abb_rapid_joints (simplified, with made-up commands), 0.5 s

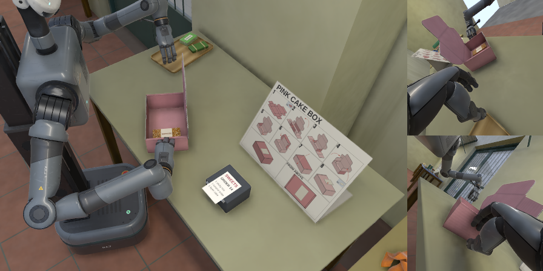R joints -23 51 10 125 122 -66 -75, 372 -206 48, 14 60 -79, 18 77 62, 29, tips 17 24 123, 26 70 124, 6 70 125, -15 71 121. L joints 5 53 10 123 93 -96 -46, 441 286 114, 0 0 -100, -15 99 0, 53, tips 17 -12 124, 27 -81 125, 6 -82 124, -16 -82 121. Torso joints 580. Base. Camera 366 -1006 1107, 12 62 -77, 98 -19 0
T_ROB_R: MoveAbsJ [-23.4,50.6,9.8,124.7,122.2,-65.6,-75.1], v10, fine, tool0;
T_ROB_R: g_MoveTo 29.5;
T_ROB_R: Set_thumb [17.0,24.2,123.1];
T_ROB_R: Set_index [25.6,70.1,124.4];
T_ROB_R: Set_middle [5.6,70.2,124.7];
T_ROB_R: Set_ring [-14.7,70.5,120.7];
T_ROB_L: MoveAbsJ [4.9,52.6,9.6,122.7,93.2,-96.4,-46.5], v10, fine, tool0;
T_ROB_L: g_MoveTo 52.5;
T_ROB_L: Set_thumb [16.8,-12.3,123.8];
T_ROB_L: Set_index [26.7,-81.1,124.7];
T_ROB_L: Set_middle [5.6,-81.6,124.4];
T_ROB_L: Set_ring [-15.7,-81.8,120.9];
Set_torso [579.7];
Set_base [0.0,0.0,0.0];

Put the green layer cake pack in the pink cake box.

T_ROB_R: Set_thumb [17.1,23.9,123.2];
T_ROB_R: Set_index [25.6,70.3,124.4];
T_ROB_R: Set_middle [5.6,70.4,124.8];
T_ROB_R: Set_ring [-15.1,70.7,120.7];
T_ROB_L: MoveAbsJ [9.3,55.2,11.9,103.0,90.6,-95.7,-53.9], v300, fine, tool0;
T_ROB_L: g_MoveTo 52.9;
T_ROB_L: Set_thumb [16.8,-12.0,123.8];
T_ROB_L: Set_index [26.7,-81.0,124.8];
T_ROB_L: Set_middle [5.6,-81.2,124.6];
T_ROB_L: Set_ring [-16.1,-82.4,120.9];
